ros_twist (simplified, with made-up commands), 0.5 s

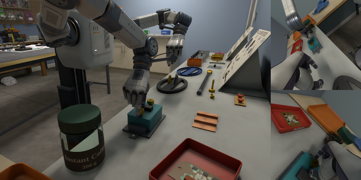R 470 -245 77, -2 1 -100, 17 -99 -1, 17, tips 16 25 124, 15 70 125, 7 45 63, -10 43 56, -22 41 51. L 459 118 172, 0 0 -100, 0 100 0, 21, tips 15 -22 124, 15 -72 125, 7 -43 74, -10 -41 66, -21 -39 60. Camera 708 -724 354, -44 82 -35, 88 47 -1

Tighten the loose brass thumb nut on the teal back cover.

right_twist: {linear: {x: 0.001, y: 0.000, z: 0.002}, angular: {x: 0.01, y: 0.00, z: 2.03}}
right_gripper: {position: 0.021}
right_thumb: {thumb_x: 0.001, thumb_y: -0.003, thumb_z: 0.000}
right_index: {index_x: 0.000, index_y: 0.000, index_z: 0.000}
right_middle: {middle_x: -0.002, middle_y: 0.000, middle_z: 0.012}
right_ring: {ring_x: 0.000, ring_y: -0.004, ring_z: 0.008}
right_little: {little_x: 0.000, little_y: -0.002, little_z: 0.009}
left_twist: {linear: {x: 0.000, y: 0.000, z: 0.000}, angular: {x: 0.00, y: 0.00, z: 0.00}}
left_gripper: {position: 0.021}
left_thumb: {thumb_x: 0.000, thumb_y: 0.000, thumb_z: 0.000}
left_index: {index_x: 0.000, index_y: 0.000, index_z: 0.000}
left_middle: {middle_x: 0.000, middle_y: 0.000, middle_z: 0.000}
left_ring: {ring_x: 0.000, ring_y: 0.000, ring_z: 0.000}
left_little: {little_x: 0.000, little_y: 0.000, little_z: 0.000}
